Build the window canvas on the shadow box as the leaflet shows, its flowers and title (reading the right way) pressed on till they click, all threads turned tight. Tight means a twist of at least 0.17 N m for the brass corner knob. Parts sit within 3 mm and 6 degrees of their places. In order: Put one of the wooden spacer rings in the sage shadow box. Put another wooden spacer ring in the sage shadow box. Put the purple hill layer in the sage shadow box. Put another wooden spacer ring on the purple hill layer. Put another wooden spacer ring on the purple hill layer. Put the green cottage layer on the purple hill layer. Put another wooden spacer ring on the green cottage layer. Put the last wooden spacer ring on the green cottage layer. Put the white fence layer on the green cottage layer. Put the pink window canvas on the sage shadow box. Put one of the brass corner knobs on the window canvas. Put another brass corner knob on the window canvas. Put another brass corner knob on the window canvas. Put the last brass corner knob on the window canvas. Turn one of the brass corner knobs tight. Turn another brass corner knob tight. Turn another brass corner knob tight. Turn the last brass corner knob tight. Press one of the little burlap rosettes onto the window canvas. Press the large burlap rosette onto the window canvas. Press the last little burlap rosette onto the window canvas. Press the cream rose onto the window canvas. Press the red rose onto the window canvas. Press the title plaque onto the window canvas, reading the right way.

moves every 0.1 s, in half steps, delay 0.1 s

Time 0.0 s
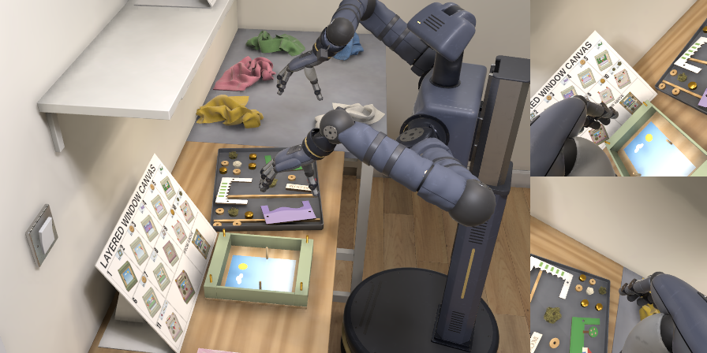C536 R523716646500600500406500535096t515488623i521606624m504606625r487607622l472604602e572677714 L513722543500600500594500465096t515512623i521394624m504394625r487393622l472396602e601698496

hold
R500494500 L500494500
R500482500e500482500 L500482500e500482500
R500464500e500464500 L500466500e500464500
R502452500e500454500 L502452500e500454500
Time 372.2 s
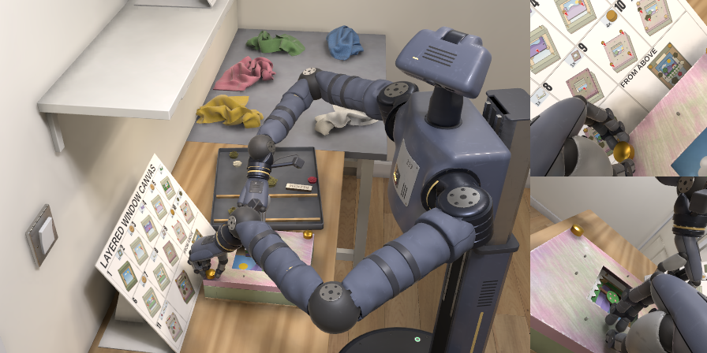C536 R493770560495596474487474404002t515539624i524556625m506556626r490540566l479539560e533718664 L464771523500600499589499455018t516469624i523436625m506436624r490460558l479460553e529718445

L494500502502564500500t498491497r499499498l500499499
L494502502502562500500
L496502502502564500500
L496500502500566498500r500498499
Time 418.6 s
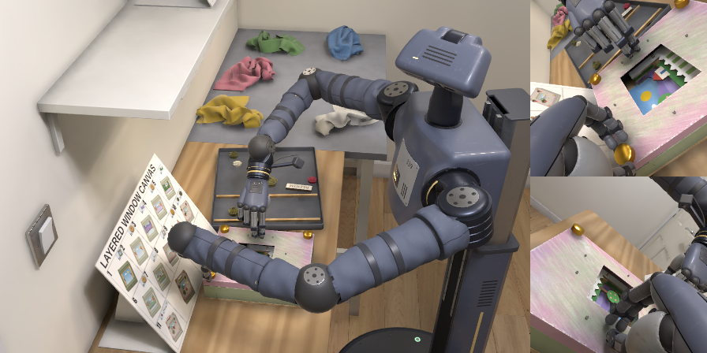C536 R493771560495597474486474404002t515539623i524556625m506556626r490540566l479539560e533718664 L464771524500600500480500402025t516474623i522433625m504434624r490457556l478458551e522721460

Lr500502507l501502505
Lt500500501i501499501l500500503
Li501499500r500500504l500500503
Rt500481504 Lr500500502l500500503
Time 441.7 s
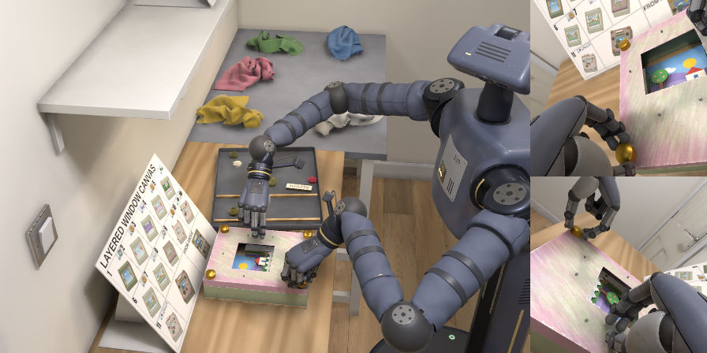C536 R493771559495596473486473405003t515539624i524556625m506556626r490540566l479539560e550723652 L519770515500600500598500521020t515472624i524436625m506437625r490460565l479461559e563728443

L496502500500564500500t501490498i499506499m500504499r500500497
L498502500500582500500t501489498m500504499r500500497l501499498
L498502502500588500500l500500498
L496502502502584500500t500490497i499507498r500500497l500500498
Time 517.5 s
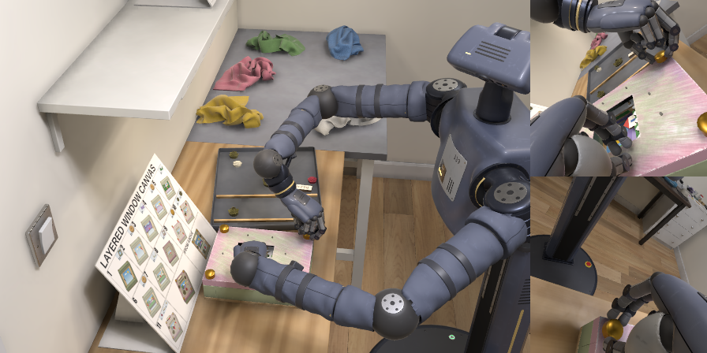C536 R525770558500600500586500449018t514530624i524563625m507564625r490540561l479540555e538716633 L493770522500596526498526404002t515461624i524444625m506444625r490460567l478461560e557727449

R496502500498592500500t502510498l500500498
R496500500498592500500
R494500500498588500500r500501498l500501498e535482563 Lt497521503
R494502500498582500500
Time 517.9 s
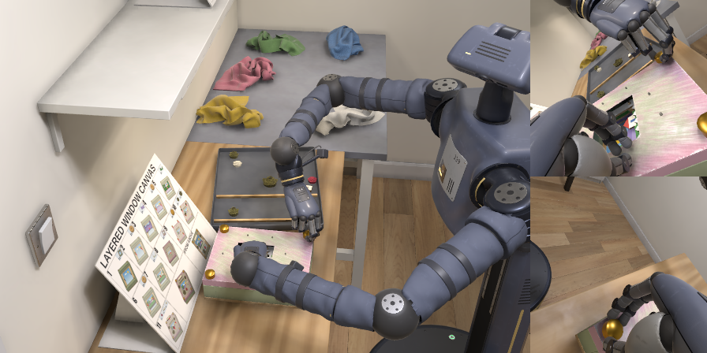C536 R525770558500600500535500406018t514530624i524563625m507564625r490540559l479540553e545716649 L493770522500596526498526404003t515462624i524444625m506444625r490460567l478461560e557727449

R494502500500574500500
R496502500500566500500r500501499l500501499
R496502500500560500500
R494502500500558500500
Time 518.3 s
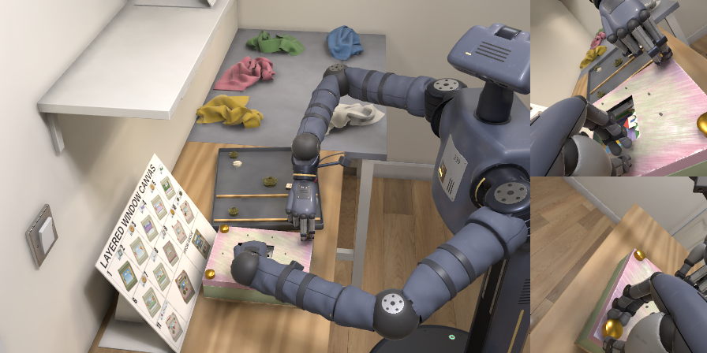C536 R525770558500600500483500401018t515530624i524564625m507564625r490541557l478541551e550712657 L493770522500596527498527404003t515462624i524444625m506444625r490460567l478461560e557727449

R494502500500560500500t502509497i499495498m499494498r499501499 Lt498520504
R494502500500562500500
R494502500500566500500
R494502500500574500500
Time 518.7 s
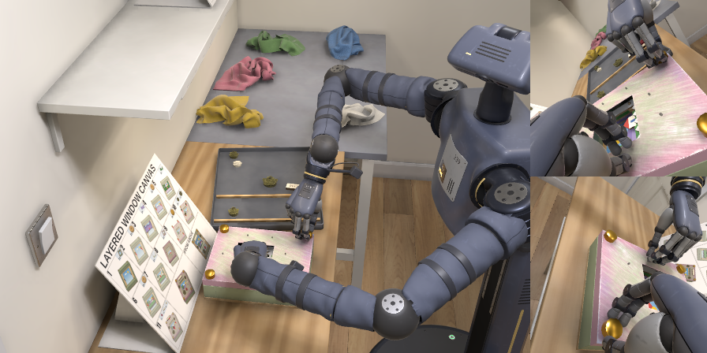C536 R525770558500600500443500418018t516530624i524564625m506563625r490542556l478542551e551713658 L493770522500596527498527404003t515461624i524444625m506444625r490460567l478461560e557727449

R496500500500576500500
R496502500500576500500e473522456
R494502500500558500500
R494500500500530500500
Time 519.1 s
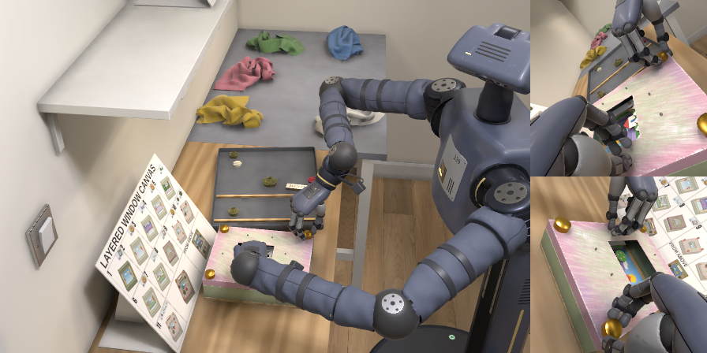C536 R525770558499600499409499459018t516530624i524564625m506562625r490542556l478542551e548719651 L493770522500596527498527404002t515461624i524444625m506444625r490460567l478461560e557727449

hold
Rt499510498i499495499m500497499r500501500
hold
Rt500505499i499497500m500498500 Lt498520502
R494502500500498498500t501500500i500500499m500499500r500499500
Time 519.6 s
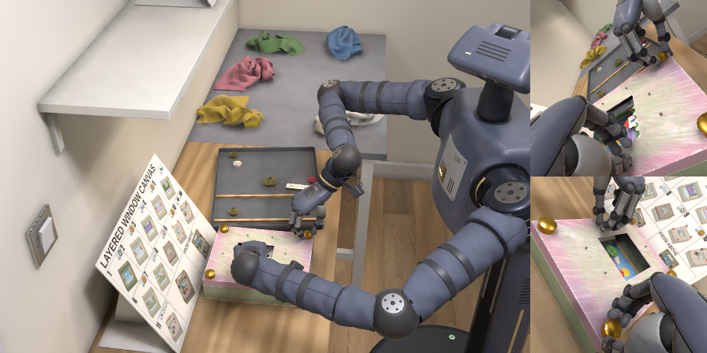C536 R525770558499600499406499466018t516530624i524563625m506562625r490543556l478542551e546720648 L493770522500596527498527404002t515461624i524444625m506444625r490460567l478461560e557727449

R494502500500496498500t500499500i500502500m500501500
R496500500500494498500t500498500i500503500m500503500
R496500500500476500500t500497499i500504500m500505499
R496500498500448500500m500504500
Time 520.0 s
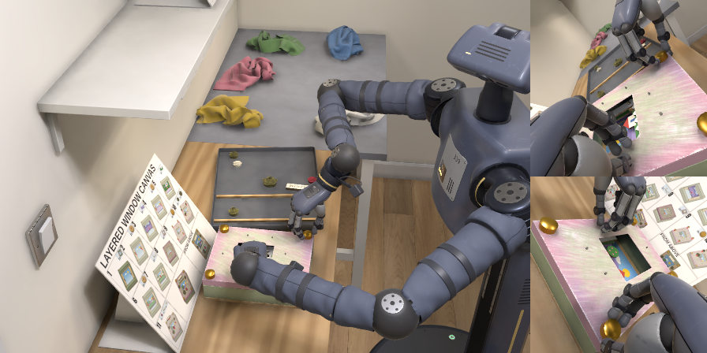C536 R525770558500600500407500464022t516527625i524565625m506563625r490542556l478542551e546719649 L493771522500596526498526404003t515462623i524444625m506444625r490460567l478461560e557727449

R496502500502430500500 Lt498520504
R498502500500424498500t499498500i500501500m500503500r500499502l500499501
R498502498498426498500i500502500m500503500r500499506l501498505e514466527
R496500498498432500500l500499504 Lt498519504
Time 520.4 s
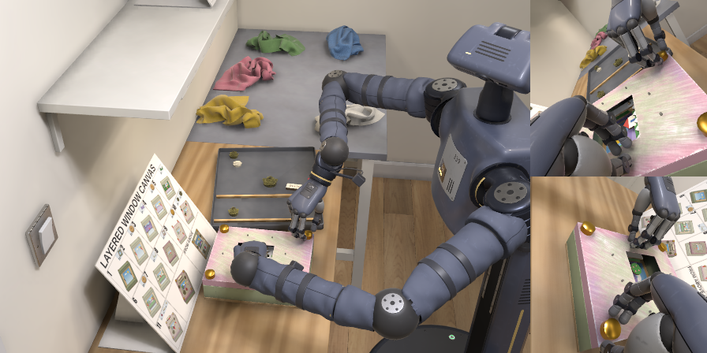C536 R525770558500600501432500427028t516525624i524568625m506568625r490541557l478541551e551715656 L493770522500596526498526404003t515462623i524444625m506444625r490460567l478461560e557727449

R494500498500438500500i500501501l500499503
R496502500500442498500r500500502l501498503
R496502500498442498500r500500502l501499503
R496502500498442500500m501500501r500500502
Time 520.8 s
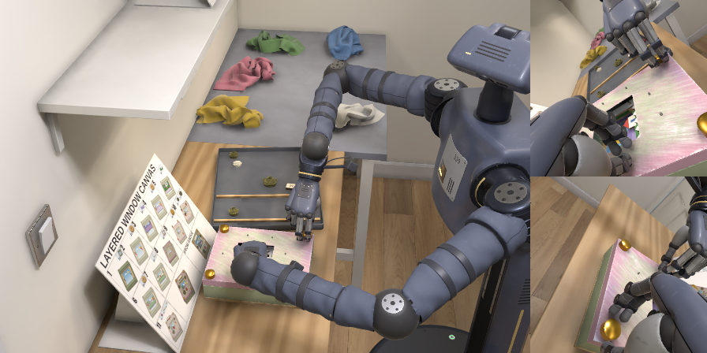C536 R525769558500600500472500404031t516524624i524570626m506570625r490541562l478539556e551710657 L493770522500596526498526404002t515461624i524444625m506444625r490460567l478461560e557727449

R496502498500438500500r500500502l500500502
R496504498500432500500r500500502 L500530496
R496502498500424500500l500500501
R496502500500414498500
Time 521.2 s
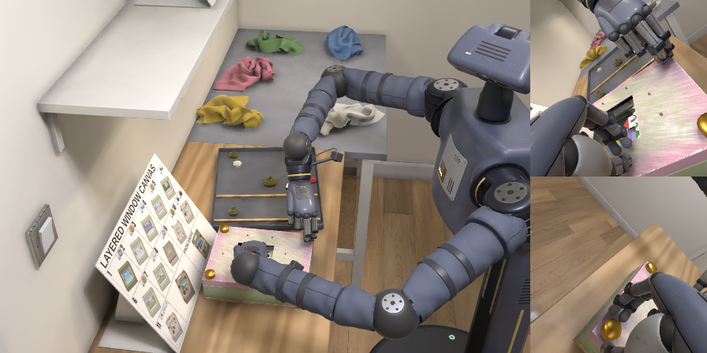C536 R525769558500600500517500401031t516524624i524570626m507570626r490541565l478538559e548712653 L493770522500596526498526404003t515462624i524444625m506444625r490460567l478461560e557727449

R496502500500408498500e461510431
R496504498500404500500
R496504498502404502500
R496504498502404500500e466494415
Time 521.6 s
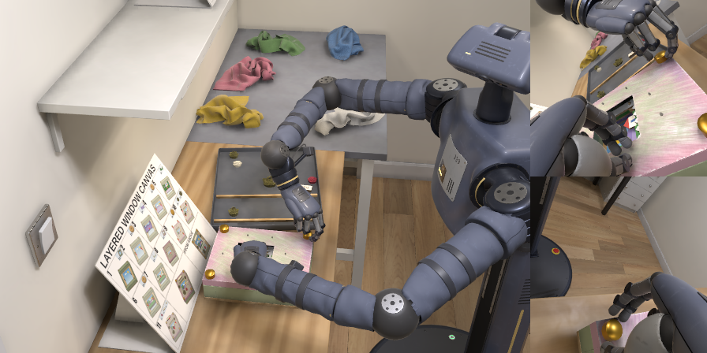C536 R525769558500600499574499433031t516524624i524570626m507570626r490541566l478539559e541715641 L493770522500596526498526404003t515462624i524444625m506444625r490460567l478461560e557727449

R496504500502408500500
R496504500502414500500 Lt498519503
R496506500502438500500
R494504500502470500500
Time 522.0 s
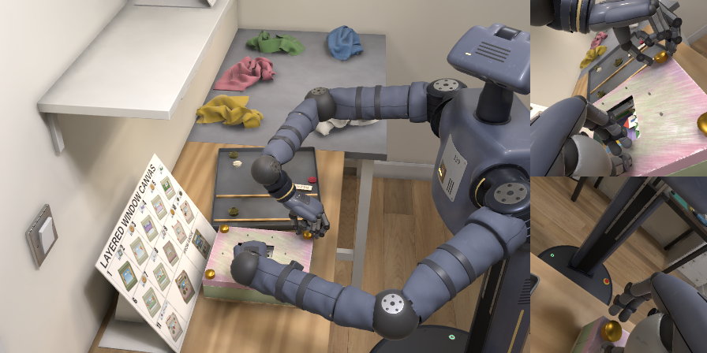C536 R525770558501600499600499493031t516524624i524570626m507570626r490541566l478539559e535714625 L493770522500596526498526404003t515462624i524444625m506444625r490460567l478461560e557727449

hold
hold
hold
hold
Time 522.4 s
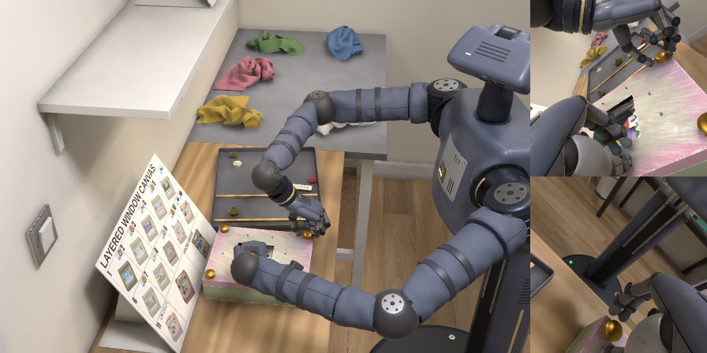C536 R525770558501600500600499506031t516524624i524570626m507570626r490541566l478539559e534714621 L493770522500596526498526404003t515462624i524444625m506444625r490460567l478461560e557727449

R496504498
hold
R494504498
R494504500
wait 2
Rt499503501i500494500m500495500
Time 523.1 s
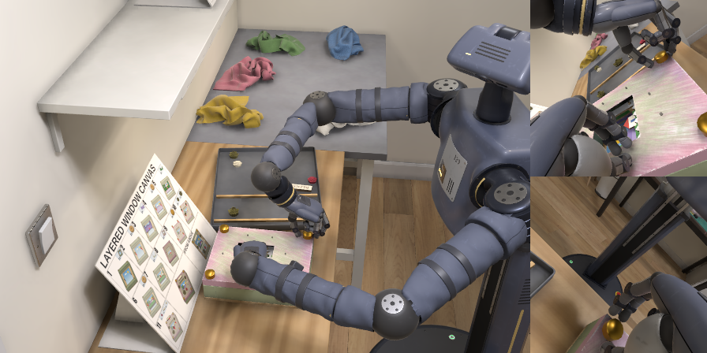C536 R525770558500600500600500506031t516524624i524570626m507570626r490541566l478539559e534714621 L493770522500596526498526404003t515462624i524444625m506444625r490460567l478461560e557727449

Rm500494500
Rt500504500i500493499m500494499
Rt500506500m500495500
R496502498500502500500t500502499i500498499m500498499
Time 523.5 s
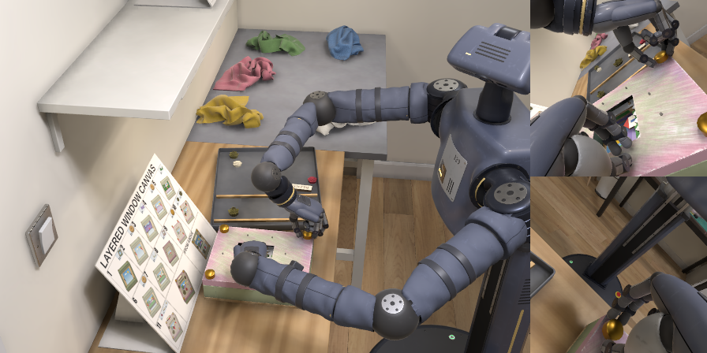C536 R525770558500600500600500506022t515527624i524564625m507565626r490541566l478539559e534714621 L493770522500596526498526404003t515462624i524444625m506444625r490460567l478461560e557727449

Rt500505499i499497500m499497499r500500499l501501499
R496502500500504500500t501509498i499495499m499495498r500500497l501501498
R496502498500510500500t501511497i499494498l501501497e500496504
R496502498500536500500t501510497m500495498r500500497e506496529
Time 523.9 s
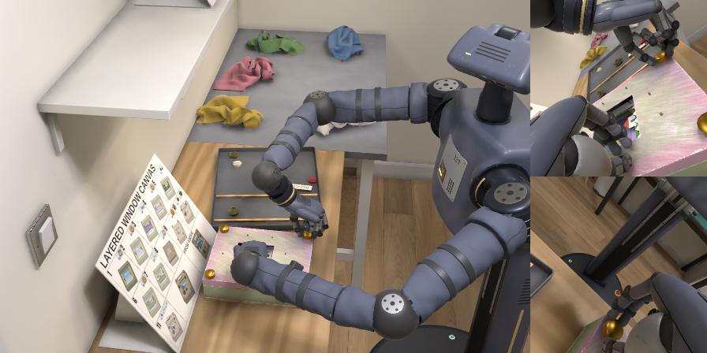C536 R525770558500600500600500504019t515529624i524562625m506563625r490541564l479539558e534714621 L493770522500596526498526404003t515462624i524444625m506444625r490460567l478461560e557727449

R496502498500566500500t501511497i499493498m500494498r500500497l500500498
R496502500500584498500t500507498i499494499m500495498l500500498 Lt497520502
R496502500498590498500r500500497l500500498e528504580 L500530496
R494502500498594500500m500496499l500501498 Lt497519503
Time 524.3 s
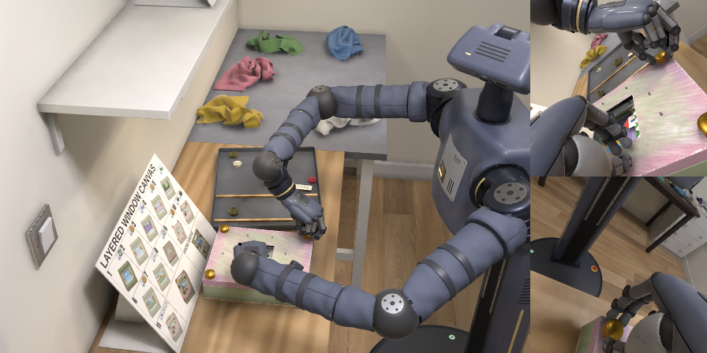C536 R525770558500600500590500456018t514529624i524562625m506563625r490541561l479540555e537715631 L493770522500596526498526404003t515462623i524444625m506444625r490460567l478461560e557727449

R494502500500594500500t502509498r500501497l500501498
R494502500500592500500t502510498i498494498m500495498l500501498e537490573
R494502500498590500500t502511498i498493498m500494498r500501498l500501498
R494502500498586500500r500501498
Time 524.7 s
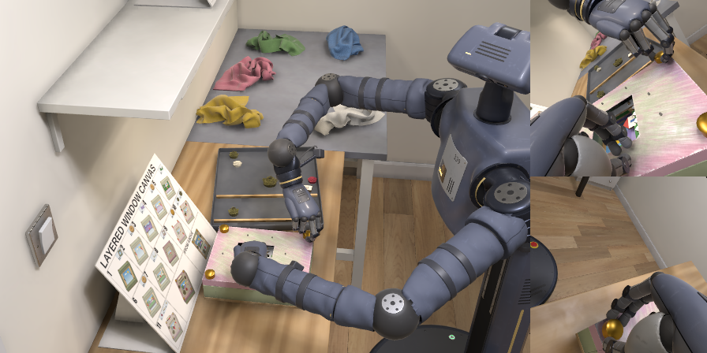C536 R525770558500600500542500409018t515530624i524562626m506563625r490541558l478541552e544714647 L493770522500596526498526404003t515462623i524444625m506444625r490460567l478461560e558727449

R494502500500578500500t501511497 Lt498519504
R494502500500570500500r500501499e518476529
R494502500500562500500 Lt498518504
R494502500500558500500
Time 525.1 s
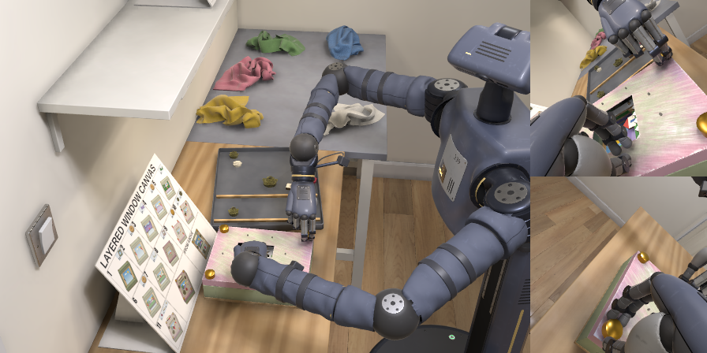C536 R525770558500600500488500401018t515530624i524562626m506563626r490542556l478542551e549710656 L493770522500596527498527404003t515461624i524444625m506444625r490460567l478461560e557727449

R494502500500558498500
R496502500500560500500 Lt499519503
R494502500500564500500
R494502500500570500500
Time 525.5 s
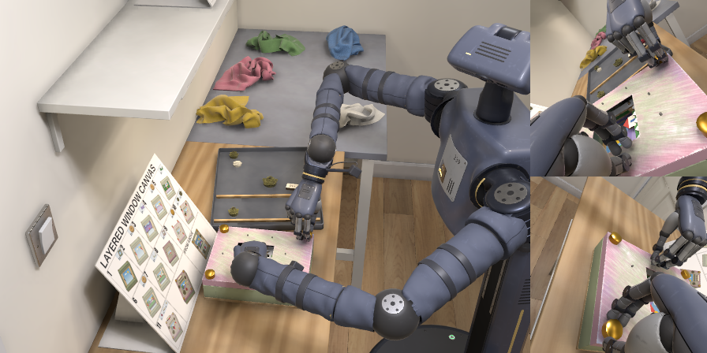C536 R525770558500600500448500415018t515530624i524562626m506563626r490543556l478542551e551710657 L493770522500596526498526404002t515461624i524444625m506444625r490460567l478461560e557727449

R494502500500576500500
R494502500500576500500e477526462
R494502500500570500500 Lt498520503
R494502500500544500500
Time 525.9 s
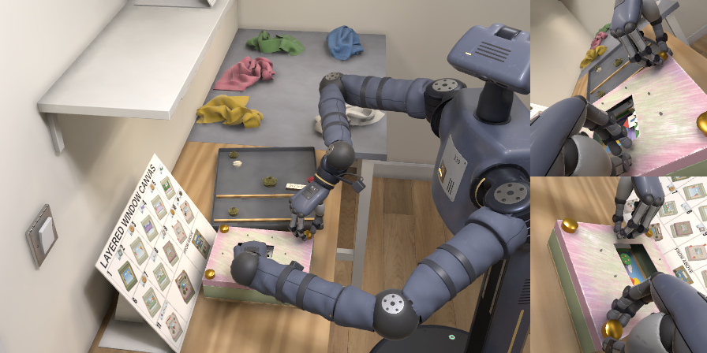C536 R525770558500600500412500453018t515529624i524562626m506562626r490543556l478542551e548716652 L493770522500596526498526404002t515461624i524444625m506444625r490460567l478461560e557727449

R494502500500518500500
Lt498520504
hold
Rt501509498i499495499m500497499
Rt500503499i500498499m500499499
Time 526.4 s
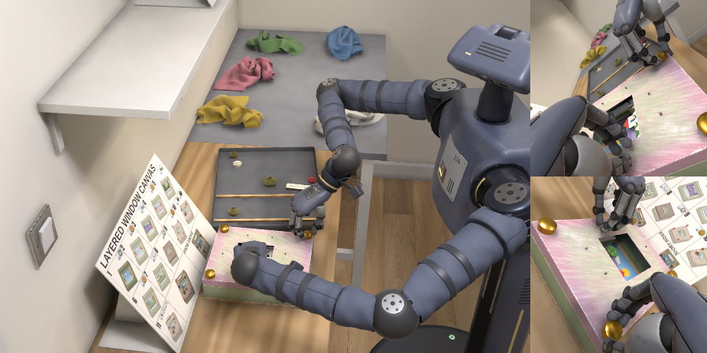C536 R525770558499600499406499466018t515529624i524562626m506562626r490543556l478542551e545718648 L493770522500596527498527404002t515461624i524444625m506444625r490460567l478461560e557727449

R496502500500496498500t500499500i500501500m500501500
R496502500500494498500t500498500i500502500m500502500
R496500500500488500500t500497500i500504500m500503500
R496500500502462500500t500496500i500504500m500504500
R496500500500436500500t500495500i500507500m500506500r500500503l500499501e523470542
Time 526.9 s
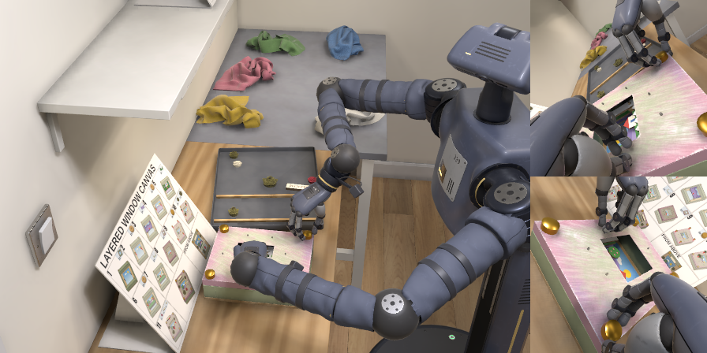C536 R524770558499600499407499462023t514526624i524564626m507564626r490543556l478542551e546718649 L493770522500596526498526404002t515461624i524444625m506444625r490460567l478461560e557727449

R496502500500426498500t500498500r500499504l501498505
R498502500500424498500r500498507l500499504
R496500498498430500500t501501500r500499504l500499503
R494500498498436500500r499501503l500500502
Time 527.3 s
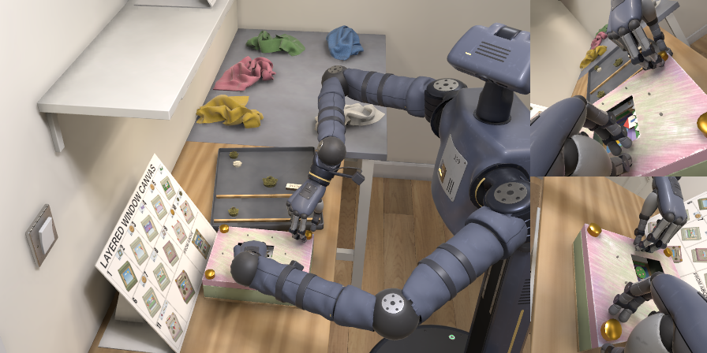C536 R525770558500600501437500422033t514523624i524571626m507570626r490541561l478540555e550712656 L493770522500596526498526404003t515462624i524444625m506444625r490460567l478461560e557727449

R494502500500440498500r500500502
R496504500500442498500i500499500r500500502l501500502
R496502498498444500500 L500530496
R496502500498442500500r500499501l500500502 Lt498520503
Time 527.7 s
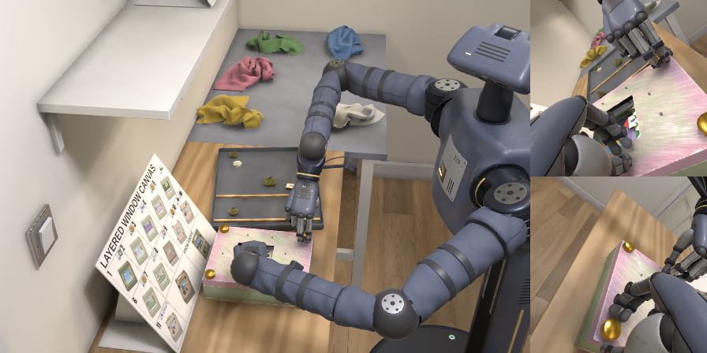C536 R525770558500600500477500403032t515523624i524571626m507570626r490541564l478540557e550708657 L493770522500596526498526404003t515461624i524444625m506444625r490460567l478461560e557727449

R496502500500436500500r500499501
R496502498500428498500r500499501
R496502496500418498500l501499501e469514452
R496504498500410500500
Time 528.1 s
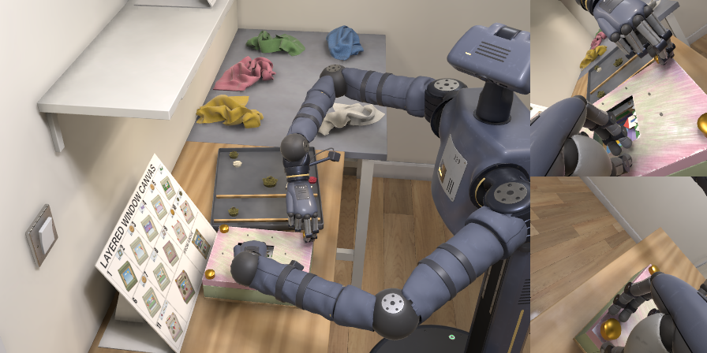C536 R524770558500600500523500403032t515523624i524570626m507570626r490540566l478540559e547711652 L493770522500596526498526404003t515462624i524444625m506444625r490460567l478461560e557727449

R496502498500406500500
R498502498502404500500e462506419
R496504498502402500500
R496504500502404500500e472494420
